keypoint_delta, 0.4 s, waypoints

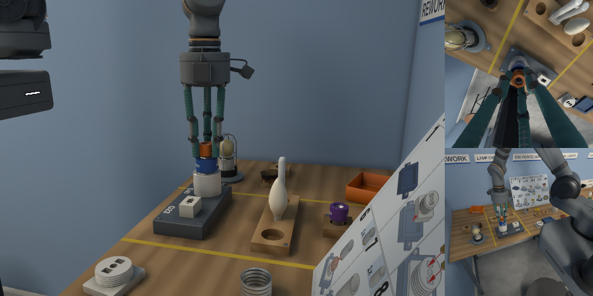R -37 197 713, -1 100 0, 83 1 -55, 32. Camera 326, 0 26 96, 100 2 0

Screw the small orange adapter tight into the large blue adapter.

R500500500488500508513500491
